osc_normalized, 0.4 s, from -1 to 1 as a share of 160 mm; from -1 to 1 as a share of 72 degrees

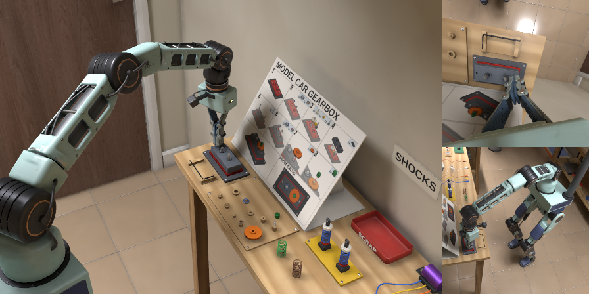R 680 172 55, 0 0 -100, -17 98 0, 0. Base. Camera -190 -873 1104, 50 60 -62, 76 -65 -1

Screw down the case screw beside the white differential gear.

[0.000, 0.001, 0.001, 0.002, 0.004, 0.709, 1.00, 0.000, 0.000, 0.000]
